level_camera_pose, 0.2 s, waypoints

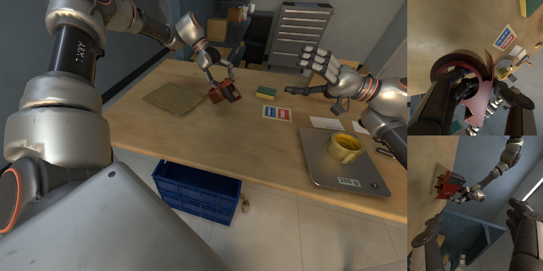R 267 224 462, -89 -2 45, -19 -90 -40, 121, tips 0 -70 145, 23 69 147, 0 69 147, -23 69 147. L 80 337 616, 55 77 -33, 83 -51 21, 16, tips 0 35 144, 23 -9 146, 0 2 144, -23 -9 147. Base. Camera 495, 0 71 70, 100 0 0
R567556366411498545481410460121t500500500i500500500m500500500r500500500 L520584404555577467583449521016t500500500i500500500m500500500r500500500 B500500500

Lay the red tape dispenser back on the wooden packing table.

R567556365411498545481410460122 L520588405540588476591460505001t500459484i500522489m500517489r500523488
